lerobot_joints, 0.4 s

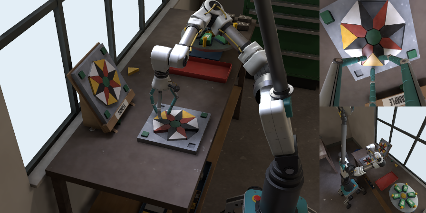R joints 141 35 -105 121 115 -81 50, 561 -67 844, 0 0 -100, 87 50 0, 43, tips 0 -28 199, 24 14 200, -24 14 200. Torso joints 127. Base. Camera 278 1314 1974, 16 -77 -61, -98 -20 -1
{"j1.pos": 141.4, "j2.pos": 34.9, "j3.pos": -105.4, "j4.pos": 120.7, "j5.pos": 114.9, "j6.pos": -80.6, "j7.pos": 50.2, "grip.pos": 25, "thumb_x.pos": 0.0, "thumb_y.pos": -28.0, "thumb_z.pos": 199.3, "index_x.pos": 24.0, "index_y.pos": 13.9, "index_z.pos": 199.9, "middle_x.pos": -24.4, "middle_y.pos": 13.9, "middle_z.pos": 199.8, "t1.pos": 126.6, "forward.pos": 0.0, "left.pos": 0.0, "turn_left.pos": 0.0}

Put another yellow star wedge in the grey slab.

{"j1.pos": 142.8, "j2.pos": 38.3, "j3.pos": -104.6, "j4.pos": 116.2, "j5.pos": 116.6, "j6.pos": -85.4, "j7.pos": 38.8, "grip.pos": 29, "thumb_x.pos": 0.0, "thumb_y.pos": -31.9, "thumb_z.pos": 199.3, "index_x.pos": 26.9, "index_y.pos": 15.3, "index_z.pos": 199.0, "middle_x.pos": -27.7, "middle_y.pos": 16.1, "middle_z.pos": 199.6, "t1.pos": 126.9, "forward.pos": 0.0, "left.pos": -0.1, "turn_left.pos": 0.0}
